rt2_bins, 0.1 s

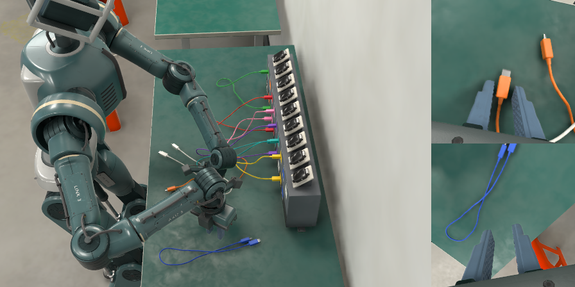R 405 -371 177, 4 6 -100, 83 -56 0, 24. L 338 -130 16, -47 2 -88, 5 100 0, 24. Base. Camera 408 -1256 1427, 0 69 -72, 100 -3 -2

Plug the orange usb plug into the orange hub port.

0 128 128 128 128 128 128 200 128 128 128 128 128 128 255 128 128 128
